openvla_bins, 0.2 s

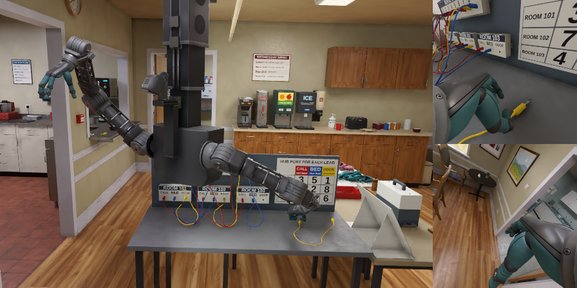R -612 -188 1255, -3 98 19, -55 15 -82, 96, tips 15 -12 123, 21 106 124, 4 106 125, -13 107 122. L 467 435 1839, 27 78 56, 81 14 -57, 16, tips 17 -25 106, 17 -68 108, 7 -44 74, -10 -40 66. Base. Camera 812, 3 -98 -19

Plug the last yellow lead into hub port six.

128 128 128 128 128 128 255 128 128 128 128 128 128 128 128 128 128 128 128 135 134 139 128 128 128 43 128 128 128 128 128 128 128 128 128 128 128 128 128 128 128
